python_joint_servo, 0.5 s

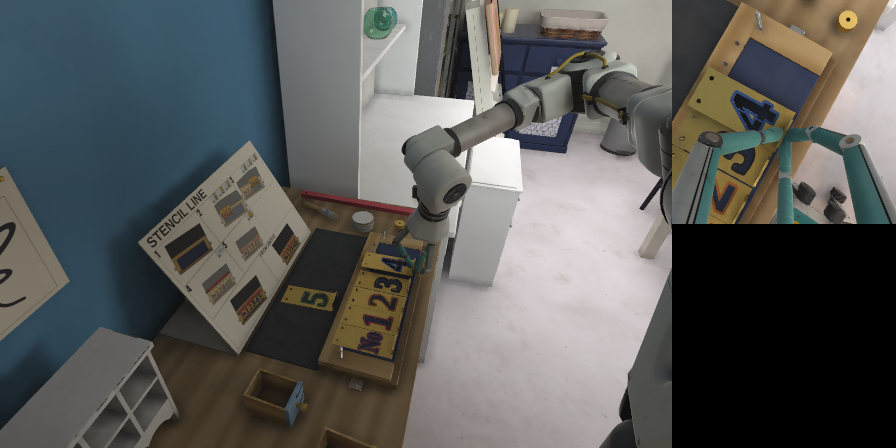R joints 66 78 -86 123 -122 81 45, 377 -381 55, 14 -24 -96, -99 -9 -12, 0, tips 0 -7 199, 4 4 199, -4 4 199. Torso joints 410. Base. Camera 257 343 716, 32 -73 -60, -92 -39 -2
arm.servo_j([1.151, 1.364, -1.507, 2.142, -2.129, 1.409, 0.790])
arm.gripper.move(0.000)
arm.move_thumb(0.000, -0.007, 0.199)
arm.move_index(0.004, 0.004, 0.199)
arm.move_middle(-0.004, 0.004, 0.199)
torso.move(0.410)
base.move(0.000, 0.000, 0.000)

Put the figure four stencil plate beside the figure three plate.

arm.servo_j([1.128, 1.346, -1.518, 2.130, -2.165, 1.393, 0.820])
arm.gripper.move(0.003)
arm.move_thumb(0.000, 0.002, 0.196)
arm.move_index(-0.006, -0.002, 0.194)
arm.move_middle(0.006, -0.002, 0.195)
